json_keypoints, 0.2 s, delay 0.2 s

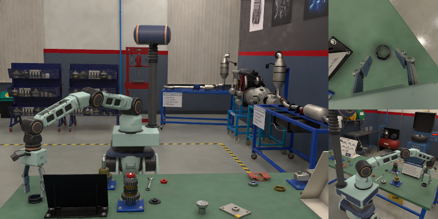R 588 -405 47, -1 0 -100, -51 -86 1, 82. Base. Camera 2015 1 628, -98 10 -16, 10 100 2
{"arm": {"points": [589.1, -404.9, 166.7, 614.6, -361.2, 46.4, 562.1, -449.1, 46.9]}, "base": [0.0, 0.0, 0.000]}

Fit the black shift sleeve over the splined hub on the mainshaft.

{"arm": {"points": [589.2, -406.0, 144.4, 615.6, -361.3, 24.8, 563.2, -449.2, 24.1]}, "base": [-0.2, 0.0, 0.000]}
